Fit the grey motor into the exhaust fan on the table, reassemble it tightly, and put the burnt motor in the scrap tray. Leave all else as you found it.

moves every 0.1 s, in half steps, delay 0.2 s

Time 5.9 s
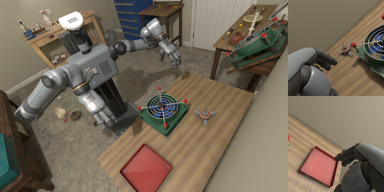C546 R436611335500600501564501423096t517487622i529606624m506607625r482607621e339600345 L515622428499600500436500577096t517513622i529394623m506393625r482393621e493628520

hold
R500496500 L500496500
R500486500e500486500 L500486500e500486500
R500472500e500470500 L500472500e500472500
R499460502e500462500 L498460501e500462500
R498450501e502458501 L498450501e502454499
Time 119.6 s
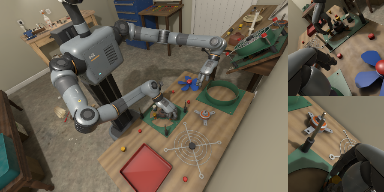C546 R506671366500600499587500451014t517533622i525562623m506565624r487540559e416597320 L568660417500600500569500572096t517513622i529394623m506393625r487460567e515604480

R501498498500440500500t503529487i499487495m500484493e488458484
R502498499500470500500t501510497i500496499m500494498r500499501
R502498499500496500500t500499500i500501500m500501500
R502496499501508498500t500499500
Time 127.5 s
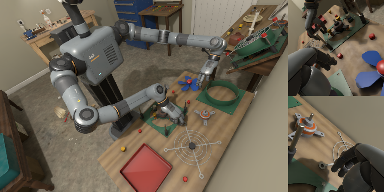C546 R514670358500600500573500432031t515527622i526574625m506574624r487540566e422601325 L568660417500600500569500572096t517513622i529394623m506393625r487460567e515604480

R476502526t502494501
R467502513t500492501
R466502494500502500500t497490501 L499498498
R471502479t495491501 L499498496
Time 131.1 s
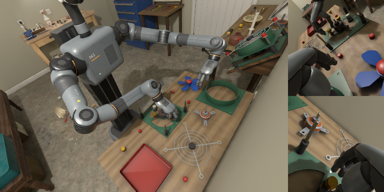C546 R506669365500600500572500431039t517518624i526574625m506574624r487540566e420601323 L568660417500600500569500572096t517513622i529394623m506393625r487460567e515604480

L499500502
Rt499501499
hold
Rt501500500
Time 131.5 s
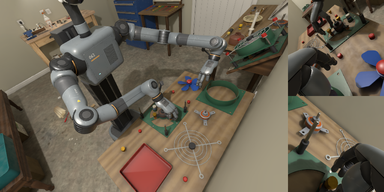C546 R506669365500600500572500431038t516519624i526574625m506574624r487540566e420601323 L568660417500600500569500572096t517513622i529394623m506393625r487460567e515604480

Rt501499500
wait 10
R505504491
R510506480
R507504471
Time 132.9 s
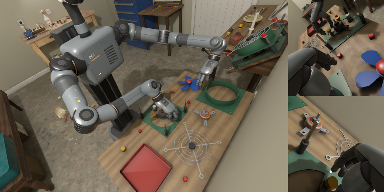C546 R506669365500600500572500431038t517519623i526574625m506574624r487540566e420601323 L568660417500600500569500572096t517513622i529394623m506393625r487460567e515604480

R503502470
R511500470t500505500 L500500500
R524500476t500507500
R532500489t502509500
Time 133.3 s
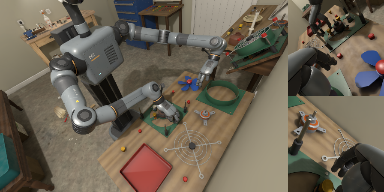C546 R507670359500600500573500431044t516514624i526574625m506574624r487540566e418600322 L568660417500600500569500572096t517513622i529394623m506393625r487460567e515604480

R534498506t504510500
R528498525t506509500e527496516
R514500537t506504500
R495500538500500500500t505498500
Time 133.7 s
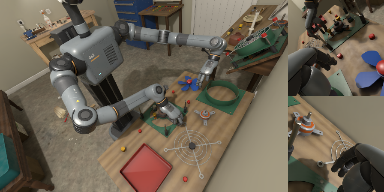C546 R512670356500600500572500431036t513521623i526574625m506574624r487540566e420600324 L568660417500600500569500572096t517513622i529394623m506393625r487460567e515604480

R480502532t503494501
R470502518t501492501
R463502506t498489502
R462500501t495488501 L499498498
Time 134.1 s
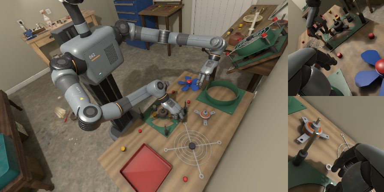C546 R513670364500600500573500431028t522529622i526574625m506574624r487540566e423601325 L568660417500600500569500573096t517513622i529394623m506393625r487460567e515604480

R468496501t493490501
R483496501t494495500
Rt498500500
R501500502t500503500
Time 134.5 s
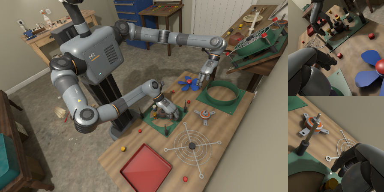C546 R507669364500600500573500431039t519518624i526574625m506574624r487540566e420601324 L568660417500600500569500573096t517513622i529394623m506393625r487460567e515604480

hold
R501500502 L499500502
hold
hold
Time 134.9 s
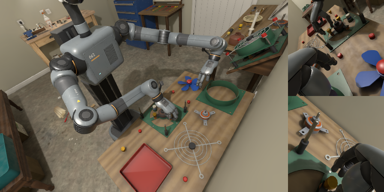C546 R506669365500600500573500431039t517519624i526574625m506574624r487540566e419601323 L568660417500600500569500572096t517513622i529394623m506393625r487460567e515604480

hold
hold
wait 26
R514498508
R528500512
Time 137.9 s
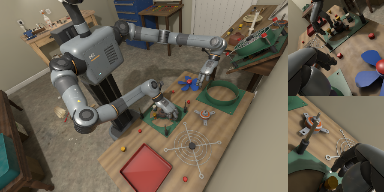C546 R506669365500600500573500431038t517519624i526574625m506574624r487540566e420601324 L568660417500600500569500572096t517513622i529394623m506393625r487460567e515604480

R530504498
R523506484e510492503
R502504486
R479500492
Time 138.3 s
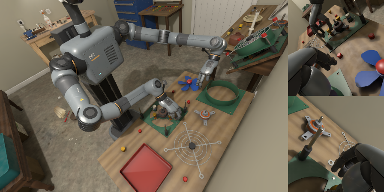C546 R512670365500600500573500431040t518518624i526574625m506574624r487540566e423601326 L568660417500600500569500572096t517513622i529394623m506393625r487460567e515604480

R472500488t498503499
R476502476t497503499 L499498498
R488500469t496504499
R496498470t497506499
